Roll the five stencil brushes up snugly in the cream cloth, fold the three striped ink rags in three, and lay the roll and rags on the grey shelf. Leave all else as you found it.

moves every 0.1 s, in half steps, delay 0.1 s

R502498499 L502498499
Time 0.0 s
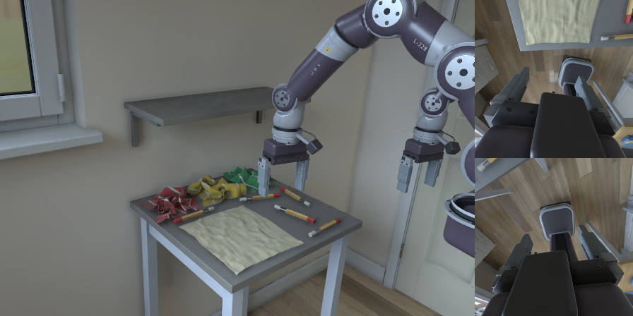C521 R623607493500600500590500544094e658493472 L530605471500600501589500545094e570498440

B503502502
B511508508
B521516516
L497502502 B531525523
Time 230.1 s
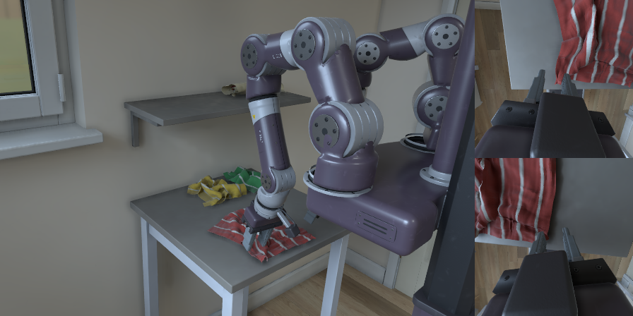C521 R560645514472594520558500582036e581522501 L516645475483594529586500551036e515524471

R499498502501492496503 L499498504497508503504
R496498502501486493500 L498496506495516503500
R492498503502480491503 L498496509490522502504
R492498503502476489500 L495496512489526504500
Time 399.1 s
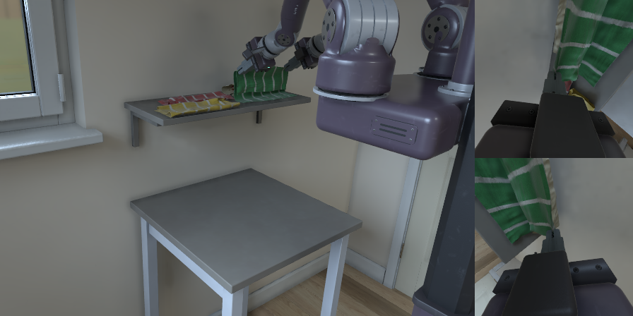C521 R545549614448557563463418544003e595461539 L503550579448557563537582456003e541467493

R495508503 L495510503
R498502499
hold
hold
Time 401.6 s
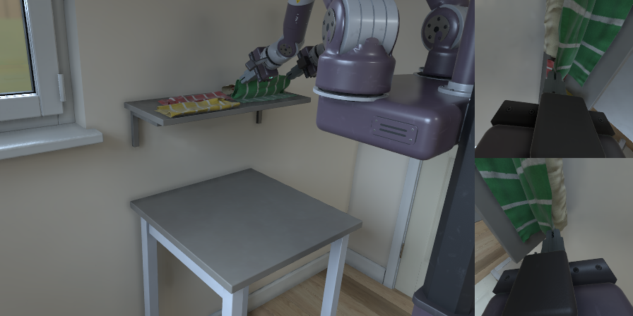C521 R549556609448557563464418544003e595463540 L507556575448557563536582456003e543469494

R514514481 L513514479
R513516482 L513516482
R509518484 L510518485
R506520490 L508520488
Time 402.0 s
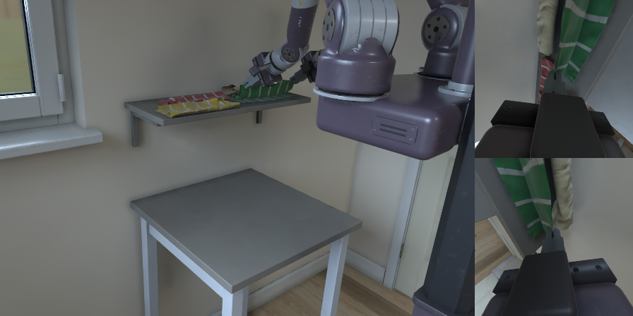C521 R552559606448557563464418544003e596465540 L510560572448557563536582456003e544470494

R502520494 L502520491
R501520496 L498522496
R500520497 L498522499
R498520499 L498520499
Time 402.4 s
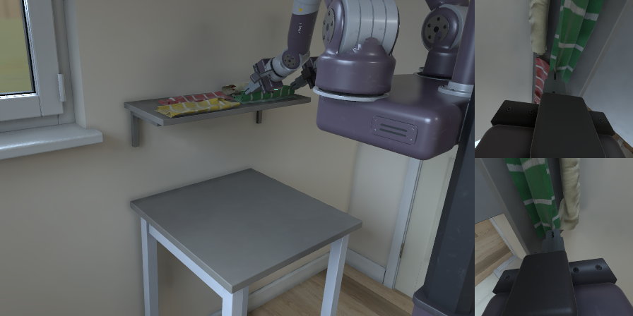C521 R552563606448557563464418544003e595468542 L510564571448557563536582456003e544472495

R500516497 L498514499
R498508496 L500510497
L500504497
R500498497
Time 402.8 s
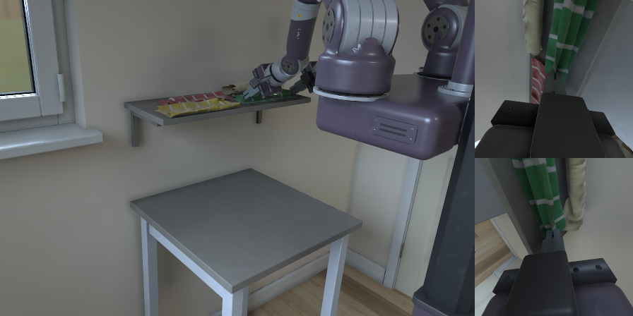C521 R552567606448557563464418544003e595471543 L510567572447557563536582456002e544475497

hold
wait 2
R501496496 L501496496
R502494494 L504494493
R506494490 L506494490
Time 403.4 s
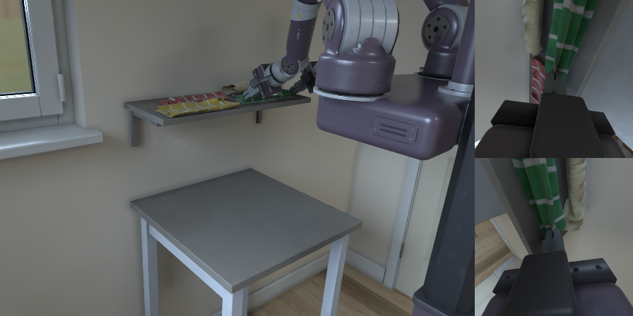C521 R552567606448557563464418544003e595471543 L510567572448557563536582456002e544476497

R508494488 L506494487
R507496485 L507496485
R507500485 L508500488
R506504490 L506502490
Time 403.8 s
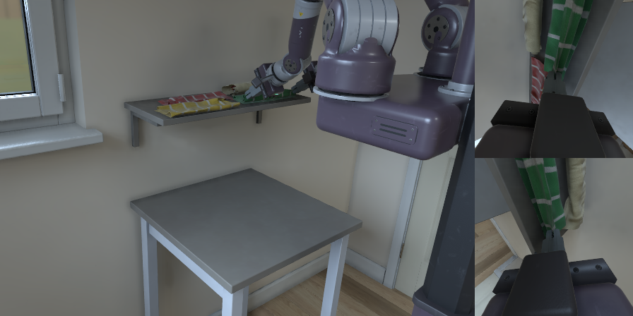C521 R553566604448557563464418544003e595470542 L512566570448557563536582456002e545474496

R504504493 L505504491
hold
hold
R501498496
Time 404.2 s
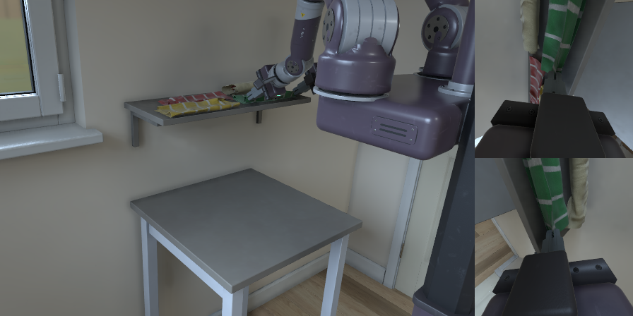C521 R554567603448557563464418544003e596470543 L512567569448557563536582456002e546474496

hold
hold
hold
R501496496500500500510 L501496496500500500510
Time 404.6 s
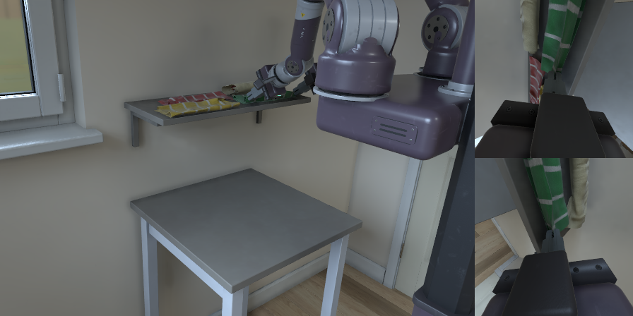C521 R554567603448557563464418544003e596470543 L512567569448557563536582456002e546474496

R504494493500500500511 L502496491500500500512
R505492491 L504492490
R502490491500500500506 L504490493500500500506
R501488493 L504490493
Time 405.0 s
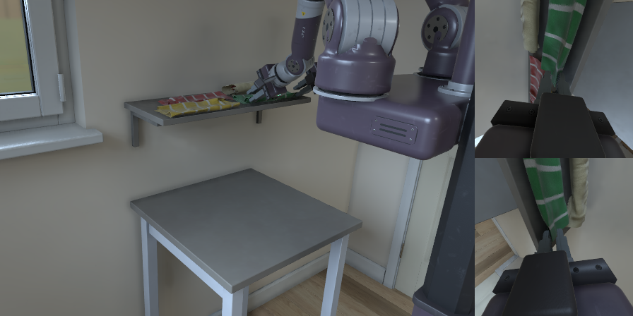C521 R555566602448557563464418545020e596469542 L513566568448557563536582456020e546473495

R502488494 L504490493
R506492490 L506492490
R510492485 L509492487
R514490481 L514492481
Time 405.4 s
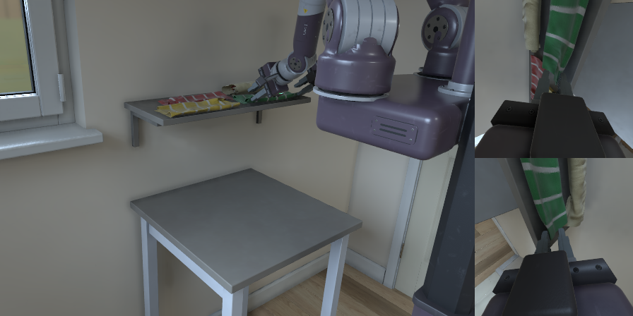C521 R556565601448558563464418545020e597467541 L514565566448557563537582456021e547471494

R517488478502500501503 L517488475
R521484473 L519484472
R525478471500500500505 L522480469501500498508
R528470471 L522472466
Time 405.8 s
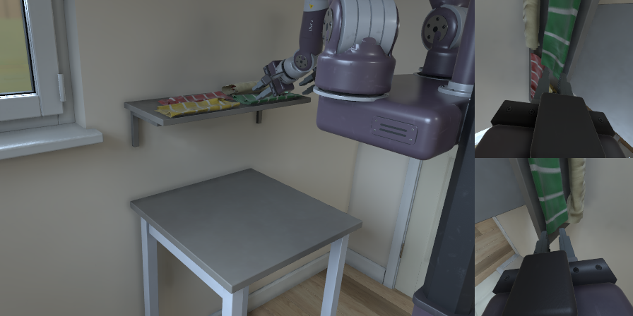C521 R561562596448557563464418544028e600463538 L519562561448557563537582456029e550467492

R529468470500500500506 L521466463500500500505
R529466470 L521466463
R526466473 L519468466
R521470479 L515472473
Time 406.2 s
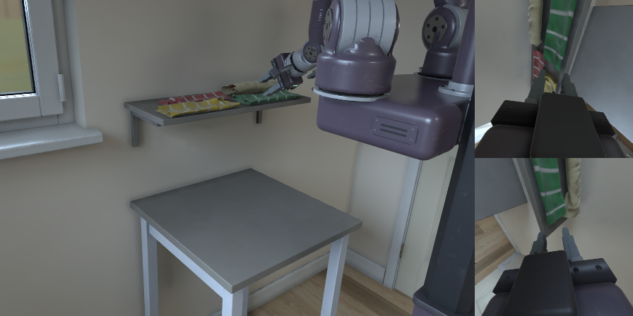C521 R567555591448557563464418544034e604457534 L523555554448557563537582456034e552460487

R513478485 L510480482
R505488491 L504488490
R501496496500500500503 L500496494500500500503
hold
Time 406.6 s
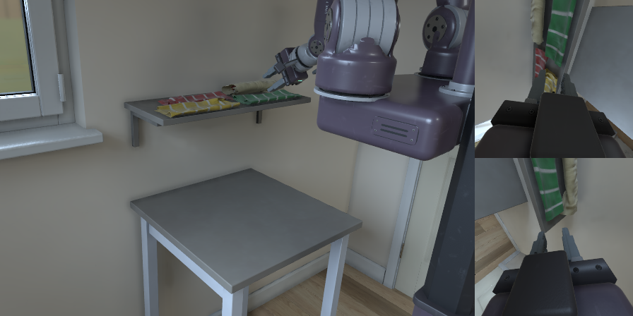C521 R569553589448557563464418544037e606454532 L525553552448557563537582456037e553457485

hold
hold
hold
hold
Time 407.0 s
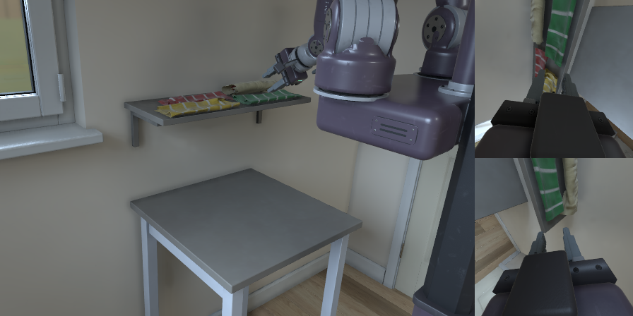C521 R569553589448557563464418544037e606454532 L524553552448557563537582456037e553457485

R501498493501500498504 L495496485500498500504
R505498488498500499515 L488496471500498500515
R510498479498500499500 L479496450498498499500
R514498472498500499511 L472496431497498497511
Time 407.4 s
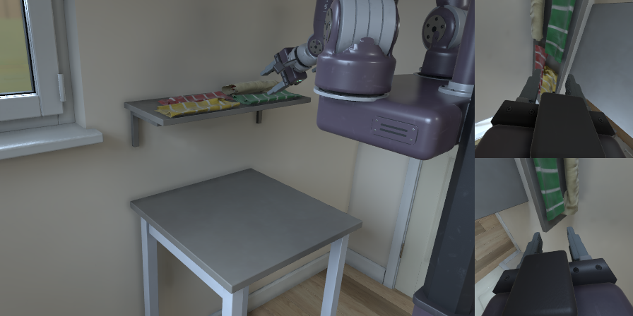C521 R570553587448558563463419545052e607453531 L522553547448558563537582456052e552455483

R515498468497500497500 L467496419
R516500466497500497508 L461496413497498497508
R516502466495500496500 L461500413495498496500
R515502468495500496506 L460500415495498496506
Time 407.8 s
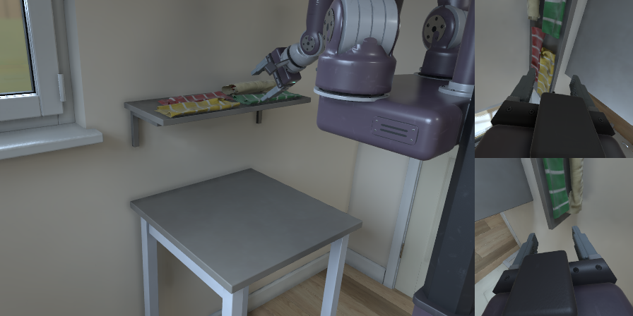C521 R573553581449560561462420547071e608452528 L515552530448560561539580454071e546450476

R515502468495500496500 L458502414495496496500
R516502466497500497506 L458504414495496496506
R515504465497500497500 L457506415497496497500
R513506466495500496506 L457508415497496497505
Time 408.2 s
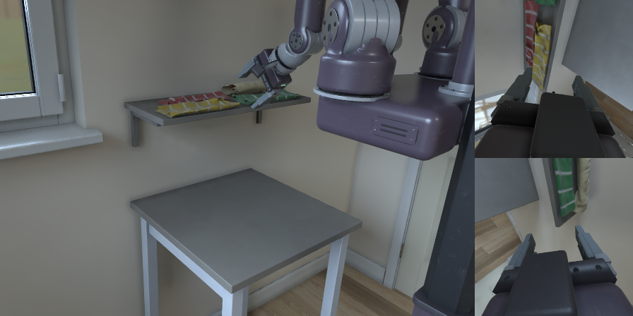C521 R576554574451563560460422549083e609450526 L506553513449563558542577453083e538448470

R515508468494502495500e500496497 L457512415495496496500e453500459
R515510468494502495503 L456512417494496495504e450502454
R513512466495502496500 L456514417
R513512469495502496500 L456516419494498498500
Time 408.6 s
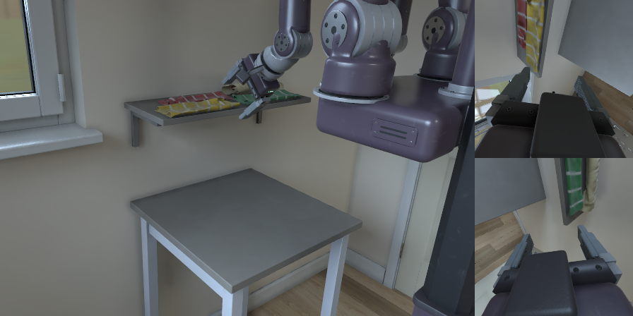C521 R579556568453567558458426552091e609449525 L497556496450567555546575452092e527448462

R513514469495502496500 L459518425493496496500
R512512474495502496500 L461516432495496496500
R510508479 L471514445497496497500
R507506485497502497500 L480508465497498497500
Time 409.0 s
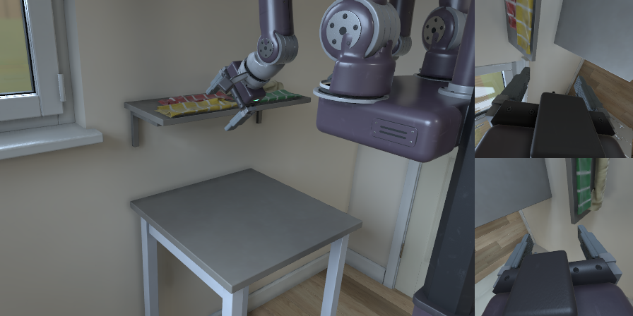C521 R581559563456570556457428555091e609450525 L489559482451570552548572450092e516450453

L490504481
L498500493
hold
R501498498
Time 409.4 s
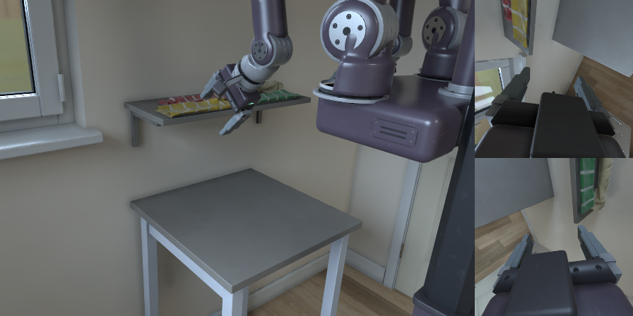C521 R582560562457571556457429556091e609450525 L487560480451571551549571449092e514450452

hold
hold
hold
hold
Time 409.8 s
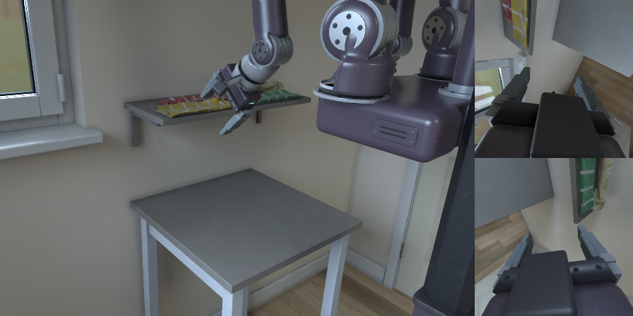C521 R582560562457571556457429556091e609450524 L487560480451571551549571449092e514450452

hold
hold
hold
hold
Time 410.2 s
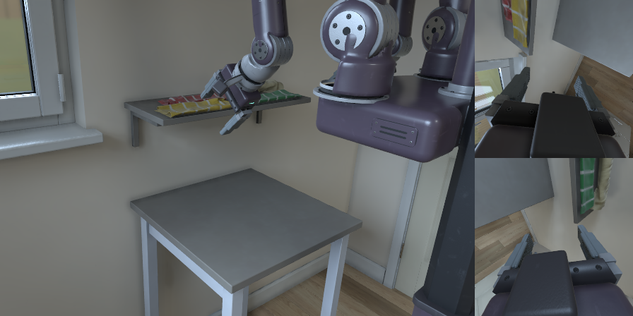C521 R582560562457571556457429556091e609450524 L488560480451571551549571449092e514450452

done
